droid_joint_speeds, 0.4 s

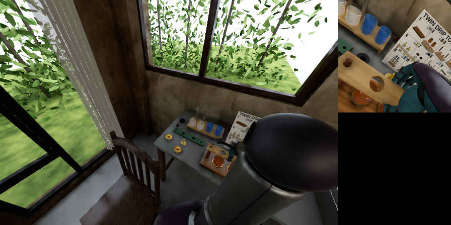R joints 46 8 -2 132 51 5 -55, 338 -267 916, 0 0 -100, 74 -67 0, 46, tips 15 16 124, 20 77 126, 5 78 126, -13 78 121, -28 73 109. Torso joints 631. Base. Camera 26 141 1529, 78 -11 -62, -14 -99 0

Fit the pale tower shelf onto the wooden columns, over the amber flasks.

[-0.32, -0.06, -0.32, -0.02, -0.34, 0.07, 0.36, 0.38, -0.004, -0.072, 0.009, 0.001, 0.051, 0.003, -0.001, 0.039, 0.002, 0.000, 0.029, 0.000, 0.001, 0.026, 0.000, 0.000, 0.000, 0.000, 0.000]
